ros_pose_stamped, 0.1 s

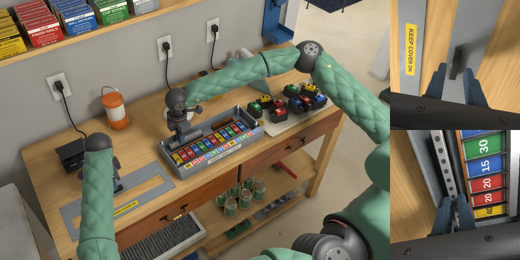R 764 264 43, 0 0 -100, -100 3 0, 11. L 714 587 54, 0 0 -100, 100 -4 0, 28. Base. Camera -67 719 1066, 59 -37 -72, -56 -83 -3
right_pose: {position: {x: 0.7642, y: 0.2643, z: 0.0428}, orientation: {x: 0.696, y: -0.718, z: -0.002, w: 0.001}}
right_gripper: {position: 0.0110}
left_pose: {position: {x: 0.7137, y: 0.5872, z: 0.0536}, orientation: {x: 0.720, y: 0.694, z: -0.001, w: 0.001}}
left_gripper: {position: 0.0279}
base: {forward: 0.0000, left: 0.0000, turn_left: 0.000}

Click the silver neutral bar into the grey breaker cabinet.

right_pose: {position: {x: 0.7636, y: 0.2642, z: 0.0394}, orientation: {x: 0.696, y: -0.718, z: -0.002, w: 0.001}}
right_gripper: {position: 0.0000}
left_pose: {position: {x: 0.7136, y: 0.5873, z: 0.0535}, orientation: {x: 0.720, y: 0.694, z: -0.001, w: 0.001}}
